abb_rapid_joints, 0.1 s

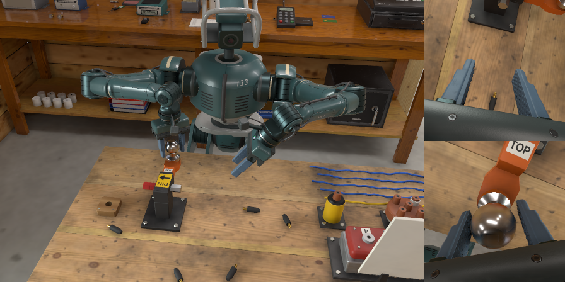R joints 109 41 -88 113 -71 97 -142, 385 -136 138, 0 1 -100, 59 -81 -1, 56. L joints 114 37 -99 82 133 -72 -45, 516 85 208, 3 -58 -81, -100 -4 0, 49. Torso joints 246. Base. Camera 1384 143 908, -81 -12 -58, -15 99 1
T_ROB_R: MoveAbsJ [109.1,41.1,-88.4,113.3,-70.9,96.6,-142.3], vmax, fine, tool0;
T_ROB_R: g_MoveTo 55.8;
T_ROB_L: MoveAbsJ [114.4,37.3,-98.8,82.3,132.7,-72.3,-44.8], vmax, fine, tool0;
T_ROB_L: g_MoveTo 48.8;
Set_torso [246.3];
Set_base [0.0,0.0,0.0];

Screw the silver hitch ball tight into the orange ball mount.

T_ROB_R: MoveAbsJ [108.5,41.1,-87.7,113.3,-71.2,97.1,-145.7], vmax, fine, tool0;
T_ROB_R: g_MoveTo 42.8;
